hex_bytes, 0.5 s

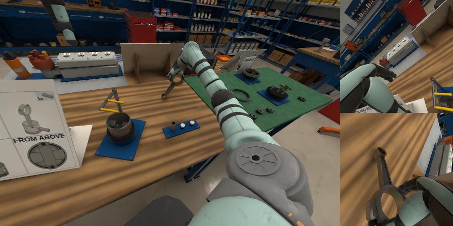R 87 366 650, 31 85 43, -94 33 2, 65, tips 14 2 105, 17 79 105, 4 79 105. L -179 67 246, 0 100 0, 60 0 -80, 81, tips 13 10 103, 18 -89 104, 3 -90 105. Base. Camera 464, 8 72 68, 99 -11 0

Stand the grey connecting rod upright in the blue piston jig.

7278C069A8714785C9603800800800800800800800800800800800800800800800000800800800800800800800800800800800800
